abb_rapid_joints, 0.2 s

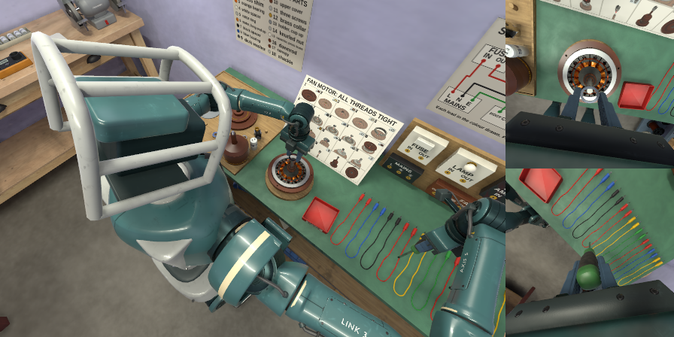R joints 118 83 -111 92 -86 97 -54, 401 -508 272, 0 0 -100, 89 -46 0, 29. L joints 79 6 -82 82 -102 95 76, 451 -43 184, 0 0 -100, 1 -100 0, 32. Torso joints 449. Base. Camera -10 -288 928, 36 37 -85, 67 -74 -3
T_ROB_R: MoveAbsJ [117.6,82.8,-110.8,92.1,-86.3,96.6,-54.0], vmax, fine, tool0;
T_ROB_R: g_MoveTo 28.8;
T_ROB_L: MoveAbsJ [78.9,5.9,-81.7,82.3,-101.8,95.3,75.7], vmax, fine, tool0;
T_ROB_L: g_MoveTo 32.3;
Set_torso [449.5];
Set_base [0.0,0.0,0.0];

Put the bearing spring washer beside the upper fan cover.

T_ROB_R: MoveAbsJ [117.6,82.8,-110.7,92.2,-86.3,96.7,-53.9], vmax, fine, tool0;
T_ROB_R: g_MoveTo 0.4;
T_ROB_L: MoveAbsJ [79.3,9.3,-81.4,85.4,-101.0,95.7,71.9], vmax, fine, tool0;
T_ROB_L: g_MoveTo 22.4;
